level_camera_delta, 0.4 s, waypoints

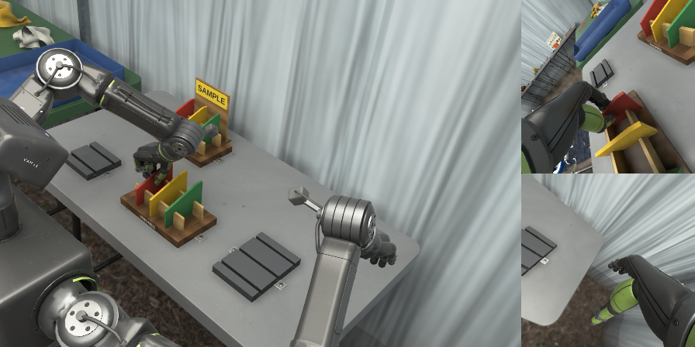R 238 701 676, 0 100 0, 66 0 75, 96, tips 15 -12 123, 21 106 124, 4 106 125, -13 107 122, -28 104 102. L -175 866 1103, -9 100 1, 73 7 -68, 0, tips 15 -39 124, 23 -54 126, 5 -54 125, -10 -43 56, -22 -42 51. Base. Camera 945, 6 60 80, 99 -11 0

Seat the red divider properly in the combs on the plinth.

R500500501500499501500 L500502501499500500512t500508500i500494500m500492500r500500501l500500500 B500501500
